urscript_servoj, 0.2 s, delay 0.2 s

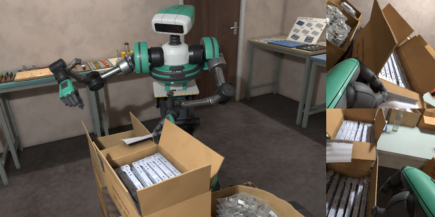R joints 16 65 30 88 90 -92 -3, 456 -496 1013, -4 41 -91, 100 7 -1, 7, tips 15 31 125, 15 62 125, 6 44 74, -10 40 66, -22 39 59. L joints 60 8 -71 83 -16 -48 158, 633 -165 924, 50 -84 -21, -84 -53 11, 0, tips 15 -43 124, 16 -53 125, 6 -45 63, -10 -43 56, -22 -41 51. Torso joints 212. Base. Camera 1649 -176 1483, -92 5 -40, 8 100 -5
servoj([0.2860, 1.1278, 0.5311, 1.5411, 1.5673, -1.6027, -0.0451]) # right
rq_move(238) # right
set_thumb([0.015, 0.031, 0.125]) # right
set_index([0.015, 0.062, 0.125]) # right
set_middle([0.006, 0.044, 0.074]) # right
set_ring([-0.010, 0.040, 0.066]) # right
set_little([-0.022, 0.039, 0.059]) # right
servoj([1.0549, 0.1480, -1.2353, 1.4547, -0.2805, -0.8457, 2.7499]) # left
rq_move(255) # left
set_thumb([0.015, -0.043, 0.124]) # left
set_index([0.016, -0.053, 0.125]) # left
set_middle([0.006, -0.045, 0.063]) # left
set_ring([-0.010, -0.043, 0.056]) # left
set_little([-0.022, -0.041, 0.051]) # left
set_torso([0.212])
set_base([0.000, 0.000, 0.0000])

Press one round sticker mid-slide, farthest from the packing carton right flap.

servoj([0.2875, 1.1291, 0.5272, 1.5397, 1.5678, -1.6006, -0.0448]) # right
rq_move(237) # right
set_index([0.015, 0.063, 0.125]) # right
set_middle([0.007, 0.044, 0.074]) # right
set_little([-0.021, 0.039, 0.058]) # right
servoj([1.0516, 0.1342, -1.2372, 1.4488, -0.2860, -0.8487, 2.7489]) # left
set_thumb([0.017, -0.056, 0.119]) # left
set_index([0.018, -0.040, 0.120]) # left
set_little([-0.021, -0.041, 0.051]) # left
set_base([0.001, 0.000, 0.0059])
